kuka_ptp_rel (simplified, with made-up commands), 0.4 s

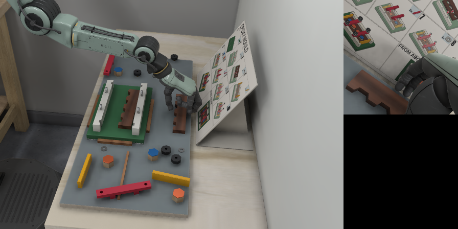R joints 9 29 55 5 -48 -8, 765 -78 47, 0 0 -100, 100 -6 0, 49, tips 19 22 149, 31 90 150, 8 90 150, -13 48 80. Torso joints 825. Base. Camera 681 -1146 892, 4 77 -64, 100 0 7

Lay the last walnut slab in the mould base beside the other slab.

PTP_REL {A1 -1.74, A2 0.73, A3 -2.64, A4 -1.72, A5 1.97, A6 2.85}
GRIP(40.7)
SET_thumb({thumb_x 0.9, thumb_y 6.2, thumb_z 0.0})
SET_index({index_x 0.0, index_y -4.4, index_z 0.0})
SET_middle({middle_x 0.0, middle_y -4.2, middle_z 0.0})
